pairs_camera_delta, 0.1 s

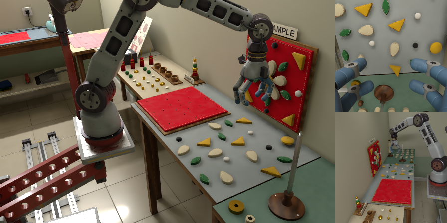R 297 -42 1070, 4 87 49, 91 -23 34, 65, tips 18 -45 146, 18 36 138, -18 36 138, -18 -36 138. Base. Camera 756, -5 -87 -50

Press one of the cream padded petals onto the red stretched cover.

position x=+15 y=+23 z=+22 rotation rx=+0.8 ry=+11.7 rz=+6.1 grip=-10 thumb thumb_x=+0 thumb_y=+9 thumb_z=-9 index index_x=+0 index_y=-2 index_z=-5 middle middle_x=+0 middle_y=-2 middle_z=-5 ring ring_x=+0 ring_y=+2 ring_z=-5
